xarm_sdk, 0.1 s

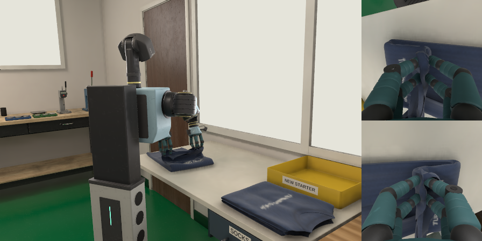R 561 -90 77, -19 -25 -95, -58 -75 31, 0, tips 19 -9 131, 19 7 132, -19 7 132, -19 -9 132. L 402 41 78, -20 -27 -94, 56 75 -34, 1, tips 19 16 129, 19 -1 130, -19 -5 131, -19 11 130. Base. Camera -1002 -747 532, 89 44 -16, 44 -90 -3
right.set_servo_cartesian([560.5, -89.8, 77.2, 161.7, -0.2, -37.4])
right.set_gripper_position(0)
right.move_thumb(18.8, -8.8, 131.0)
right.move_index(18.6, 7.3, 132.0)
right.move_middle(-18.6, 7.3, 131.8)
right.move_ring(-18.6, -8.6, 131.6)
left.set_servo_cartesian([401.8, 40.5, 77.5, -160.1, 0.1, 143.1])
left.set_gripper_position(10)
left.move_thumb(18.7, 16.4, 129.2)
left.move_index(18.6, -1.1, 129.7)
left.move_middle(-18.6, -5.5, 131.2)
left.move_ring(-18.6, 11.2, 130.3)
base.move(0.0, 0.0, 0.0)

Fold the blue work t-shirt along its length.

right.set_servo_cartesian([561.4, -87.7, 76.0, 161.5, -0.2, -37.3])
right.move_thumb(18.7, 19.9, 112.2)
right.move_index(18.6, -35.3, 97.1)
right.move_middle(-18.6, -32.5, 98.9)
right.move_ring(-18.6, 32.5, 98.8)
left.set_servo_cartesian([404.1, 43.3, 76.2, -159.8, 0.1, 143.2])
left.set_gripper_position(0)
left.move_thumb(18.6, -8.5, 115.8)
left.move_index(18.6, 33.3, 99.5)
left.move_middle(-18.6, 33.9, 98.3)
left.move_ring(-18.6, -27.6, 101.9)
